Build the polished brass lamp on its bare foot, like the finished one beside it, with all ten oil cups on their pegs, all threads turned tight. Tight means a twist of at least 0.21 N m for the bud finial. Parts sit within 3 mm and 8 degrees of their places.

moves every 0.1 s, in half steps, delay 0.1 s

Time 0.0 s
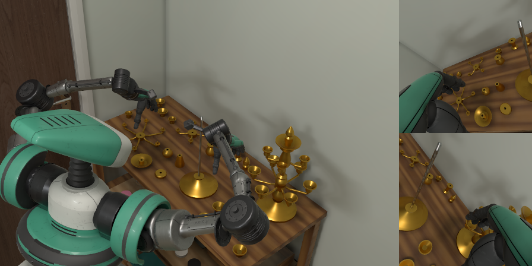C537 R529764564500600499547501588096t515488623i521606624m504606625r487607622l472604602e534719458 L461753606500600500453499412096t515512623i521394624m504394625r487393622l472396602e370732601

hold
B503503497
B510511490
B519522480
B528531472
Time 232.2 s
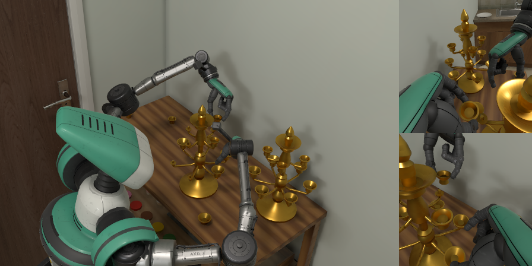C537 R530777586457586528552499585038t515510625i515583626m506544574r490540566l479539560e536764471 L525762623483586452406501535019t515477624i515430625m506455564r490458557l478459551e437755636

L498500498
L493502491
L487502483
L484502479
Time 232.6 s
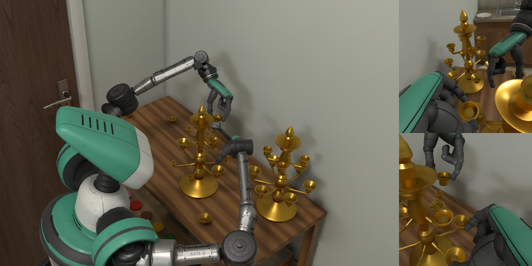C537 R530777586457586528552499585038t515510625i515583626m506544574r490540566l479539560e535764471 L524762621484586452406501535019t515477624i515430625m506455564r490458557l478459551e437756637

L484504477498500502500
L489508485
L494508494
L498508500
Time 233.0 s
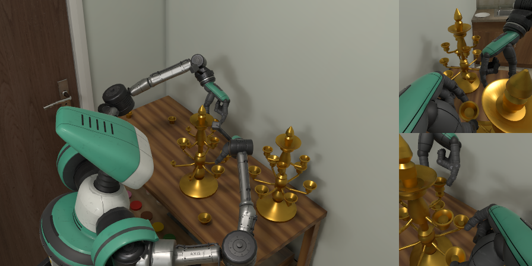C537 R530777586457586528552499585038t515510625i515583626m506544574r490540566l479539560e535764471 L521763618483586452406501535019t515477624i515430625m506455564r490458557l478459551e433757638

L500506500
hold
hold
hold
L500502500
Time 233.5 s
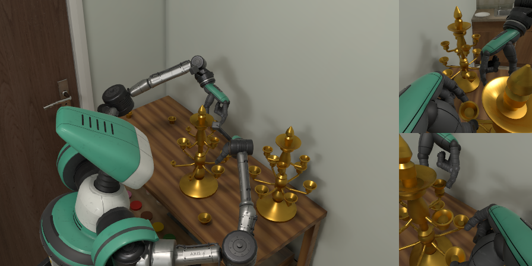C537 R530777586457586528552499585038t515510625i515583626m506544574r490540566l479539560e535764471 L521765618483586451406501535019t515477624i515430625m506455564r490458557l478459551e432758638

L500506500
L498508500
L498508500t499495499i501506499
L500506500t500498500i500502500
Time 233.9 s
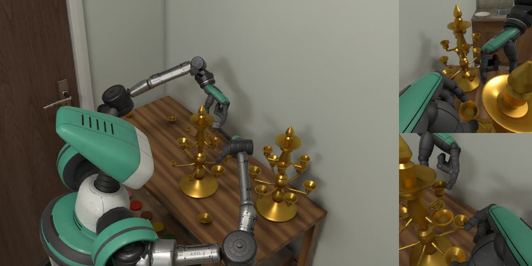C537 R530777586457586528552499585038t515510625i515583626m506544574r490540566l479539560e535764471 L521766618483586451406501535019t515477624i515430625m506455564r490458557l478459551e432758639

L500502500500498500500t500501500i500499500
Li500499500
Lt500502500i500498500
Lt500503500i500498500
L500498500500502500500t500506500i500495500m500500502r500500501l500501501
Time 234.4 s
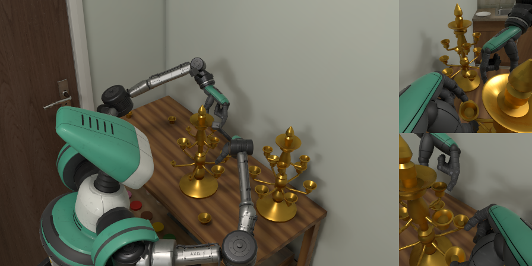C537 R530777586457586528552499585038t515510625i515583626m506544574r490540566l479539560e535764471 L521766618483586451406501534021t515478625i515428625m506455564r490458557l478459551e431759639

Lm500501505r500500503l500501504
Lt500503500m500500506r500501503l500501503
L498496502500498500500m500500506r501503504l501502503
L497482514500492500500m500500505r501502504l501502503
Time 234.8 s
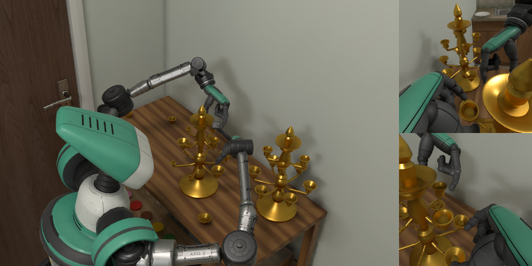C537 R530777586457586528552499585038t515510625i515583626m506544574r490540566l479539560e535764471 L521766618483586451406501535029t515484625i515423626m506456568r490459560l478460554e432759639

L495466532500482500500l501501503
L482452553500472500500m500500502r500500502
L467448566500466498500r499500502l500500502
L448460572502462498500e435490507
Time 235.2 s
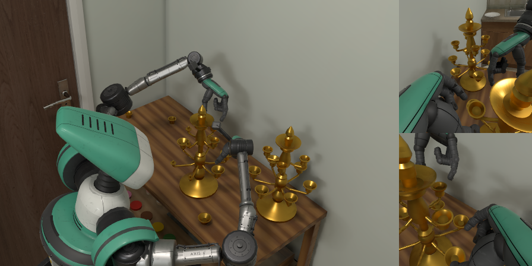C537 R530777586457586528552499585038t515510625i515583626m506544574r490540566l479539560e535764471 L520761624488586450403501524029t515484625i515423626m506456573r491461564l479462558e429757639

L438478569502460500500r500499501l500499501
L431496565500460500500r500499501
L429510559500460500500
L431518555500460500500
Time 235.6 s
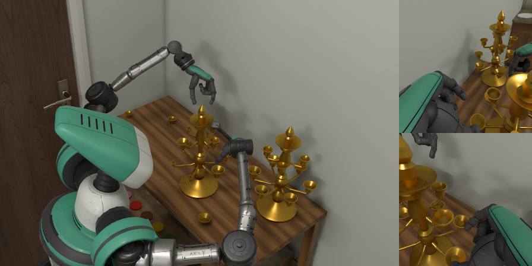C537 R530777586457586528552499585038t515510625i515583626m506544574r490540566l479539560e535763470 L509755638503586449400501496029t515484625i515423626m506456574r490460565l478461559e415757641

L436522551500462500500
L438528549500462502500
L438530547500462502500
L440532545500462500500
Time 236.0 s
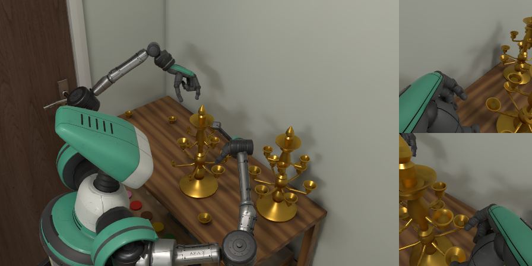C537 R530777586457586528552499585038t515510625i515583626m506544574r490540566l479539560e535763470 L496760649517586452405501468029t515484625i515423626m506456574r490460566l478461559e397763640

L444532544500460500500
L446534542500460500500
L449534540500462500500
L451534540500462502500
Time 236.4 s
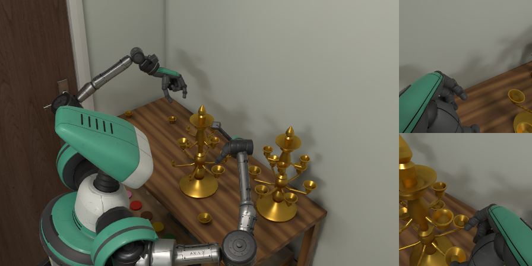C537 R530777586457586528552499585038t515510625i515583626m506544574r490540566l479539560e535763470 L485767659530586459418501443029t515484625i515423626m506456574r490460566l478461559e383768635

L453534540500460502500
L455534539500460500500e456522474
L455534537502462500500e460524473
L457532537502462500500
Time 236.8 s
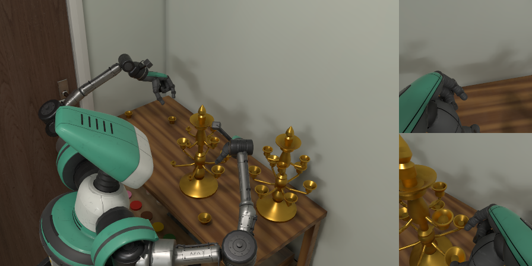C537 R530777586457586528552499585038t515510625i515583626m506544574r490540566l479539560e535763470 L476774668540586469437501422029t515484625i515423626m506456574r490460566l478461559e373772629

L459534537500460502500
L461534537500460500500
L461532535500462500500
L461532533500462500500
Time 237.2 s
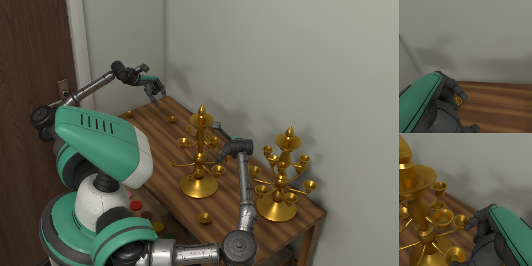C537 R530777586457586528552499585038t515510625i515583626m506544574r490540566l479539560e535763470 L467781676547586482461502408029t515484625i515423626m506456574r490460566l478461559e366775624

L461530533500460502500
L463532533500460502500
L465532533500460500500e489504489
L465532533500460500500e494504494
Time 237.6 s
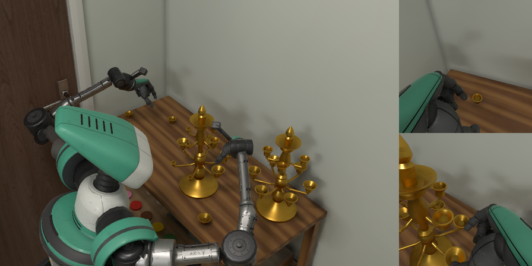C537 R530777586457586528552499585038t515510625i515583626m506544574r490540566l479539560e535763470 L460788684550586495488501401029t515484625i515423626m506456574r490460566l478461559e362775620

L465530533500460500500e496500496
L467530532500462502500e500496500
L467528532500462502500e504496504
L469528532500460500500
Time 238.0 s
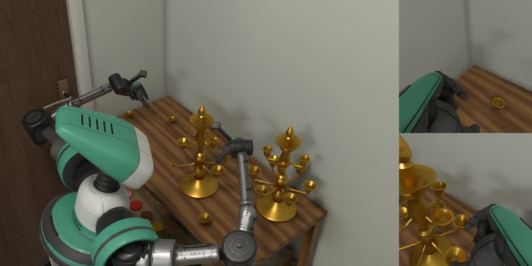C537 R530777586457586528552499585038t515510625i515583626m506544574r490540566l479539560e535764471 L452794691549586509517501401029t515484625i515423626m506456574r490460566l478461559e361775619

L467528532500460500500
L470532530500460500500
L472528530500460500500
L472528530500460502500
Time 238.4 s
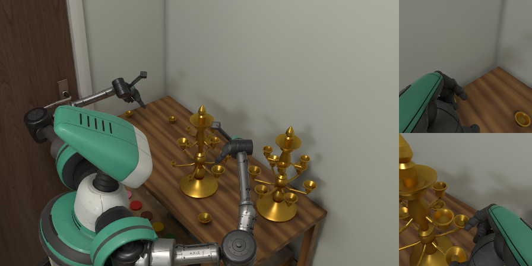C537 R530777586457586528552499585038t515510625i515583626m506544574r490540566l479539560e535763470 L446800698545586523543501410029t515484625i515423626m506456574r490460566l478461559e362774621

L472526530500460502500
L472526530500460500500
L474526530500460500500
L474526530500460502500
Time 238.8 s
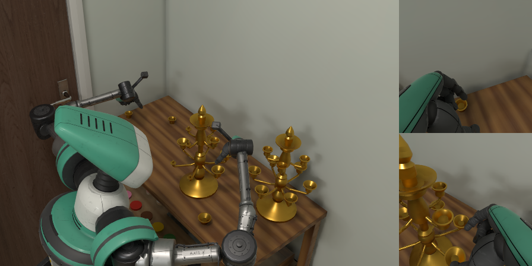C537 R530777586457586528552499585038t515510625i515583626m506544574r490540566l479539560e535763470 L440806705537586535567501426029t515484625i515423626m506456574r490460566l478461559e366772625

L474524530500460502500
L474524528500460500500
L474524528500462500500
L476520524500466500500
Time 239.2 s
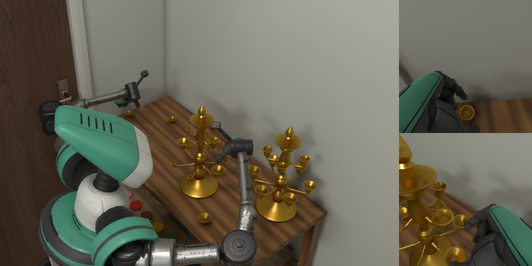C537 R530777586457586528552499585038t515510625i515583626m506544574r490540566l479539560e535763470 L434811712525587543585502448029t515484625i515423626m506456574r490460566l478461559e373771629

L482516519500472500500
L491508511500484500500
L496502504
hold
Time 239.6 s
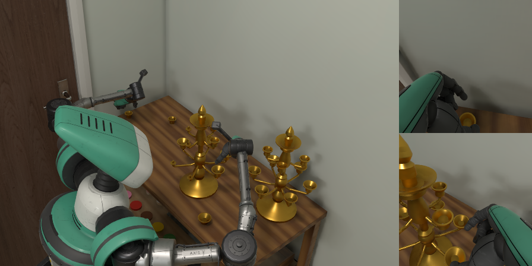C537 R530777586457586528552499585038t515510625i515583626m506544574r490540566l479539560e535763470 L430815716516587548594502465029t515484625i515423626m506456574r490460566l478461559e378771633

hold
L498512494500510500500
L497526490500518500500e473510486
L495538488500520500500
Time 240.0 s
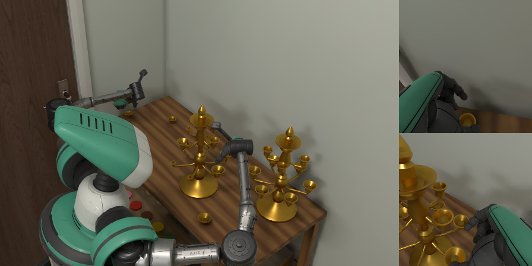C537 R530777586457586528552499585038t515510625i515583626m506544574r490540566l479539560e535763470 L429816716517587547593502464029t515484625i515423626m506456574r490460566l478461559e377771632

L497540490500516500500
L498536494
L498530498t500497500i500503500
L500518500t500495500i500505500
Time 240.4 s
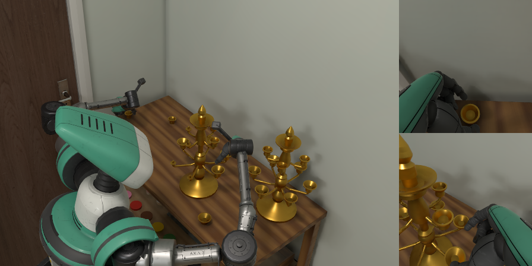C537 R530777586457586528552499585038t515510625i515583626m506544574r490540566l479539560e535763470 L429824714522587545589502454029t515484625i515423626m506456574r490460566l478461559e373772630

L500508500t500495500i500506500
L500502500t500495500i500506500
Lt500495500i500506500
Lt500496500i500506500
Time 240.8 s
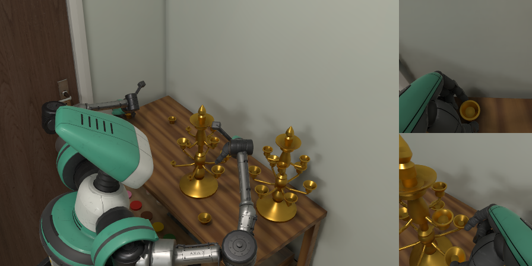C537 R530777586457586528552499585038t515510625i515583626m506544574r490540566l479539560e535763471 L429826714522587545589502454021t515479625i515429626m506456574r490460566l478461559e373772630

Lt500498499i500503499
Lt500493498i501507498m500500498r500500498l501500498
Lm500500497r500500497
Lt501492499i501507499m500500497r500500497l501500497
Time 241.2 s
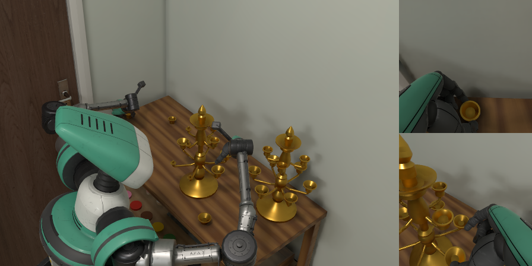C537 R530777586457586528552499585038t515510625i515583626m506544574r490540566l479539560e535763470 L429826714522587545589502454018t515477624i515431625m506456573r490460565l479461558e373772630

Lm500500497r500500497
L502496498500502500500t501492499i501508499m500500497r500500497l500500498
L511482489500510500500i501508498m500500497r500500497l500500498
L520464476500518500500m500500497r500500497l500499498
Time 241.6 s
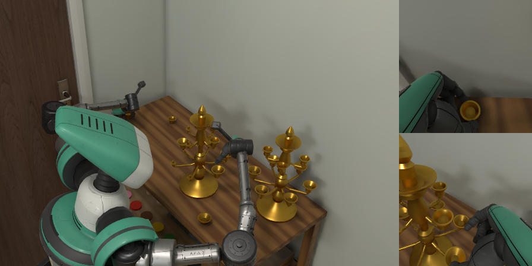C537 R530777586457586528552499585038t515510625i515583626m506544574r490540566l479539560e535763470 L429826713522587544588502453018t515477624i515431626m506456569r490460561l479461555e373772630

L531446460500526500500m500500497l500499498
L540436451500534500500
L547432444500538498500m500499497r500499498l500499498
L547434442500540498500e474508478
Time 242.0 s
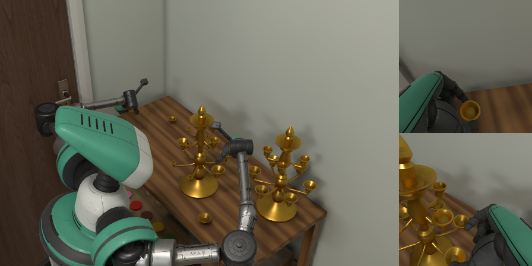C537 R530777586457586528552499585038t515510625i515583626m506544574r490540566l479539560e535763470 L436815705531587539577502436018t515477624i515432625m506456565r490460559l478460553e369772626

L547436440500540498500e480510480
L547438438500540498500t501491498r500498499e485508485
L547444436500540500500
L549442438500540500500i501506499
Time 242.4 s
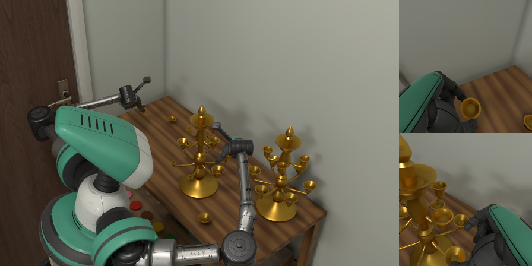C537 R530777586457586527552499585038t515510625i515583626m506544574r490540566l479539560e535764471 L447802692541586529556501417015t515475624i515434625m506455563r490458557l478459552e364773622

L547450436498540500500
L547450434498540498500
L549450434498538498500
L549452434500538500500e509506509
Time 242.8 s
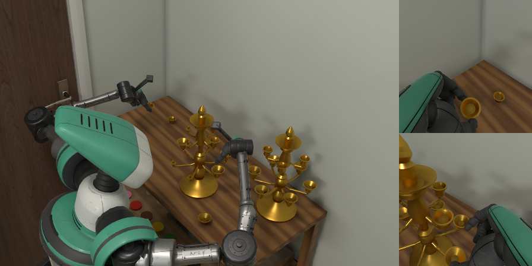C537 R530777586457586527552499585038t515510625i515583626m506544574r490540566l479539560e535763470 L457792678548586516530500405015t515474624i516433625m506455563r490457556l478459552e362774621

L549454436500540500500e511506511
L549456436498540498500e515504513
L551456436498540498500
L551456434500540500500
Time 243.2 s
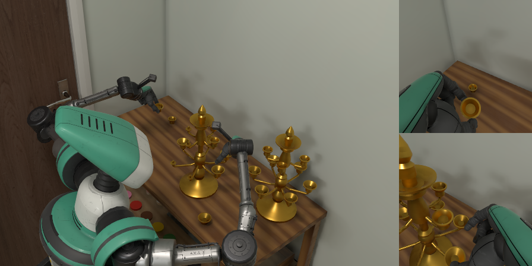C537 R530777586457586528552499585038t515510625i515583626m506544574r490540566l479539560e535763470 L467782664551586501503500400015t515474624i516433625m506455563r490457556l478459552e365774623

L551458436500540500500
L553458436498540498500
L555460438498540498500
L555462438498538500500
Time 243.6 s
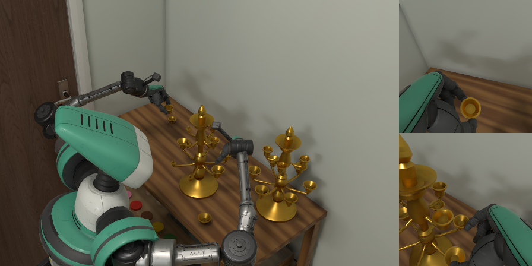C537 R530777586457586528552499585038t515510625i515583626m506544574r490540566l479539560e535763470 L478774650549586487475499403015t515474624i516433625m506455563r490457556l478459552e371772628

L553462438500538500500
L553462436500540500500
L551464434500540498500
L549470436498538498500
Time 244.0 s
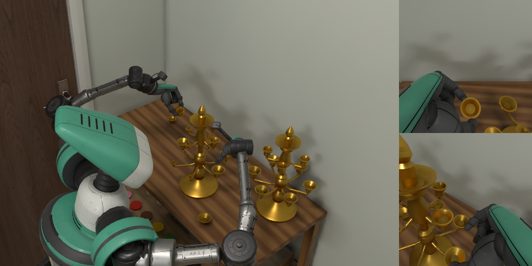C537 R530777586457586528552499585038t515510625i515583626m506544574r490540566l479539560e535763470 L489766636543586473449499414015t515474624i516433625m506455563r490457556l478459552e380768634

L539476445498530500500
L526484456498524500500
L512492475
hold
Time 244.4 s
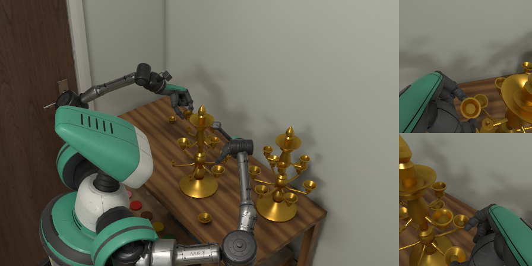C537 R530777586457586528552499585038t515510625i515583626m506544574r490540566l479539560e535763470 L496762625537586464433498426015t515474624i516433625m506455563r490457556l478459552e389765637

hold
hold
hold
L504502502491502507500
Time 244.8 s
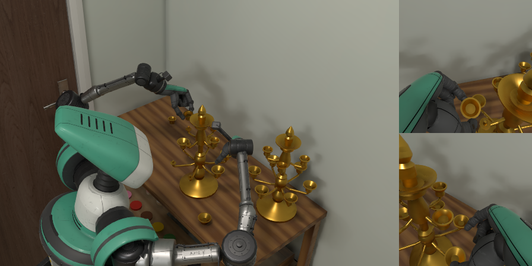C537 R530777586457586528552499585038t515510625i515583626m506544574r490540566l479539560e535763470 L496762625537586464432498426015t515474624i516433625m506455563r490457556l478459552e389765637

L506504504483502515500
L507504507478500518500
L506504506481500517500t502494499i500507498
L502502502489500509500
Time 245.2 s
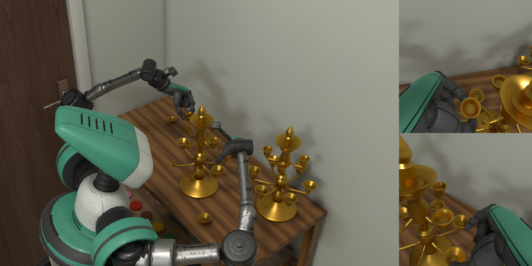C537 R530777586457586528552499585038t515510625i515583626m506544574r490540566l479539560e535763470 L497763626528584454433483428015t515474624i516433625m506455563r490457556l478459552e393764639

L500500500
hold
L500498500500500500500
L500498498
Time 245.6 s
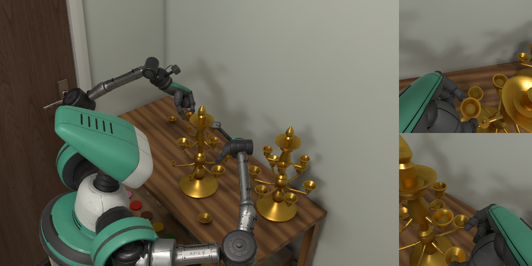C537 R530777586457586528552499585038t515510625i515583626m506544574r490540566l479539560e535763470 L497763626526584452433480428015t517475624i515434625m506455563r490457556l478459552e395763639

L499500490
L498502480t499493499
L498502474500500498500
L498504472
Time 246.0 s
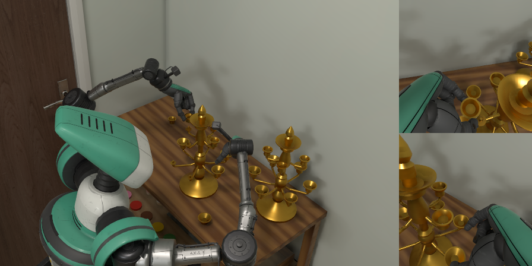C537 R530777586457586528552499585038t515510625i515583626m506544574r490540566l479539560e535763470 L497764623526583452433479428015t516475624i515434625m506455563r490457556l478459552e395763639

L498504474
L498506476
L499506486
L498508494
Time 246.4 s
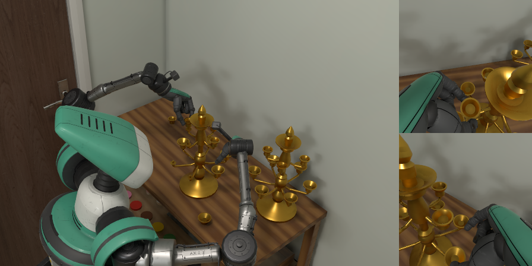C537 R530777586457586528552499585038t515510625i515583626m506544574r490540566l479539560e535763470 L497765618527583452433480428015t515475624i515434625m506455563r490457556l478459552e395764639

L498508500
L500506500
L500502500500500498500
L500500500
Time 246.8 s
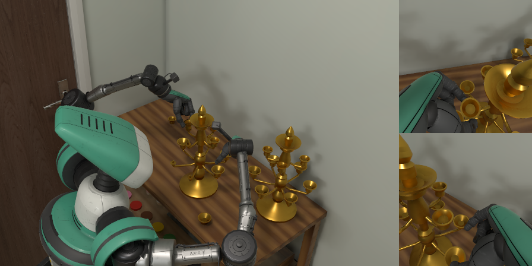C537 R530777586457586528552499585038t515510625i515583626m506544574r490540566l479539560e535763470 L497766618527583452433480428015t515475624i515434625m506455563r490457556l478459552e394764639

hold
hold
L500502500
L500506500
L498508500
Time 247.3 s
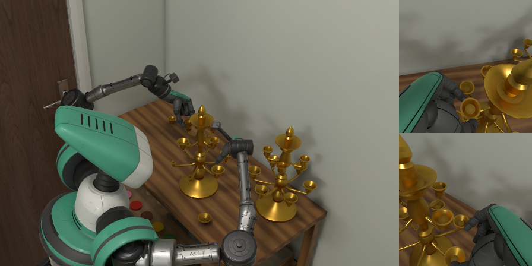C537 R530777586457586528552499585038t515510625i515583626m506544574r490540566l479539560e535763470 L497767618527583452433480428015t515475624i515434625m506455563r490457556l478459552e393764639

L498508500t500495499i501505499
L500506500t500498500i500502500
L500502500500498500500t500501500i500499500
Lt500503500i500498500
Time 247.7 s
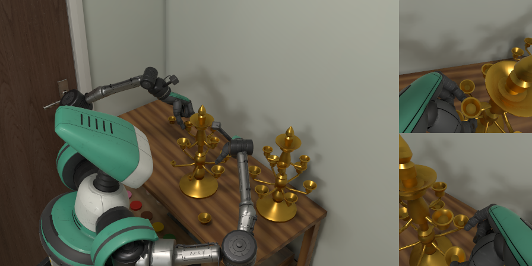C537 R530777586457586528552499585038t515510625i515583626m506544574r490540566l479539560e535763470 L497768618528583452433480428014t515474624i515434625m506455563r490457556l478459552e393765639

L500498498500500500500t500503500i500497500
Lt500503500i500497500
Lt500507500i500492500m500501504r500501504l500501503
Lt500507500i500492500m500500506
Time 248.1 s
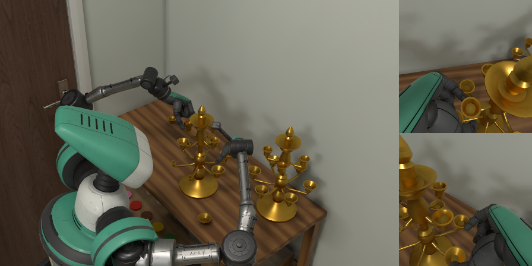C537 R530777586457586528552499585038t515510625i515583626m506544574r490540566l479539560e535763470 L497768618528583452433480428019t515477624i515430625m506455563r490457557l478459552e393765639

Lm500500506
L498498500m500500506r500502504l501502503
R500500498 L498496502500502500500m500501505l501502503
R503506484 L499480508502508500500r500502503l501501503
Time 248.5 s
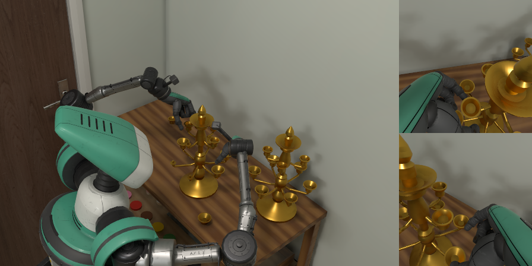C537 R530777586457586528552499585038t515510625i515583626m506544574r490540566l479539560e535763470 L497768618528583452433480428029t515484624i515423625m506456572r491460562l479461556e393765639

R509514465 L503462516504514500500r500500502
R515522441 L511444533508520501500l500500501e536480505
R518528425 L524440552512524501500r500499501l500500501e550472506
R520532419 L543458570514524501500r499499501e558472507
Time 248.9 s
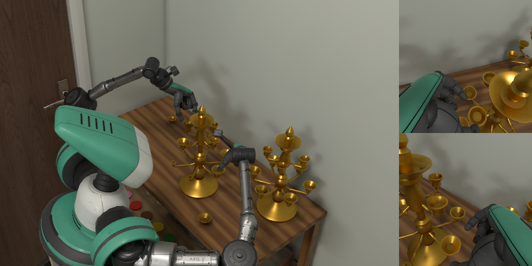C537 R532780577458586528552498585038t515510625i515583626m506544574r490540566l479539560e535766464 L498760623522585452426483435029t515484624i515423625m506456574r491460565l479462558e397763639

R520532423 L560484579514518501500l500499501
R515524441 L568502584514510499500r500500501
R509516459 L564510579514504499500
R504508478 L547510566512500499500
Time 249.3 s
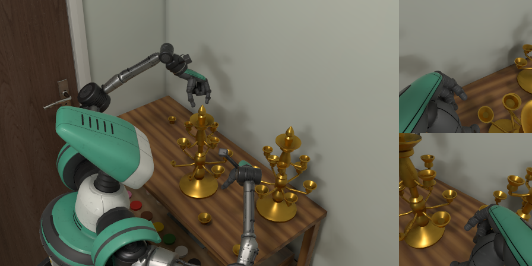C537 R536786563457586528552498585038t515510625i515583626m506544574r490540566l479539560e533771449 L510757639516589458419488443029t515484624i515423625m506456574r490460566l479461559e409758641

L530508549508496499500
L514504527
hold
L500500500
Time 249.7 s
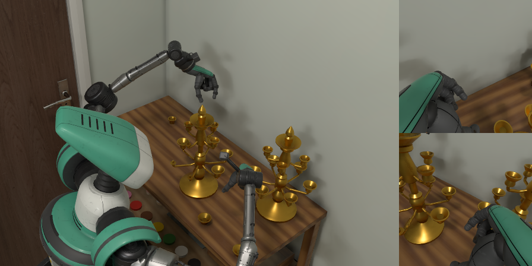C537 R536787561457586528552499585038t515510625i515583626m506544574r490540566l479539560e532771446 L516758648516591462419491442029t515484624i515423625m506456574r490460566l479461559e416757641

hold
hold
B495504500
B487511500
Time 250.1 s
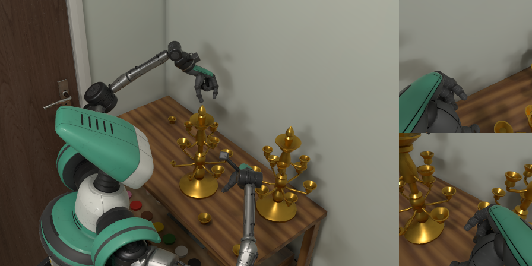C537 R536787561457586528552499585038t515510625i515583626m506544574r490540566l479539560e532771446 L516758648517591463419491442029t515484624i515423625m506456574r490460566l479461559e416757641

B477520500
B470527499
B464532499
B462533499
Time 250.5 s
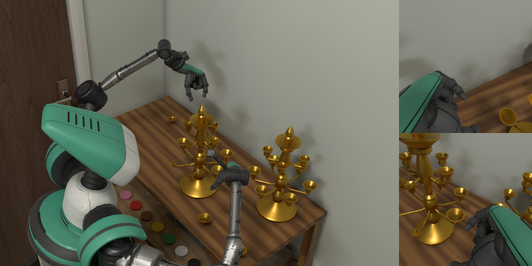C537 R523787564457586528552499585038t515510625i515583626m506544574r490540566l479539560e522771449 L503758651517591463419491442029t515484624i515423625m506456574r490460566l479461559e406757643

B462533499
B466530499
B471526499
B478519500
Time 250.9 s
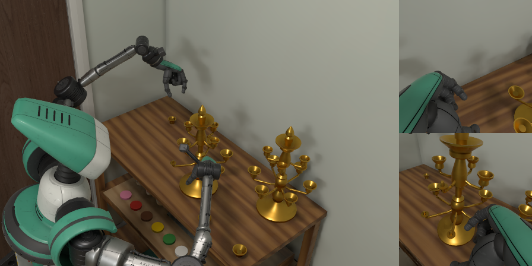C537 R504787569458586528553499585038t515510625i515583626m506544574r490540566l479539560e502771454 L484758656517591462419491442029t515484624i515423625m506456574r490460566l479461559e386757649

B487511500
hold
hold
hold
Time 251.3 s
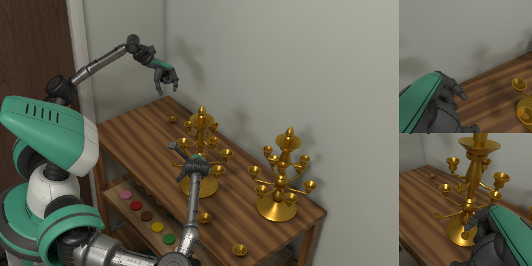C537 R498787571458586528553498585038t515510625i515583626m506544574r490540566l479539560e494771456 L478758658517591462419491442029t515484624i515423625m506456574r490460566l479461559e378757651

hold
hold
hold
hold
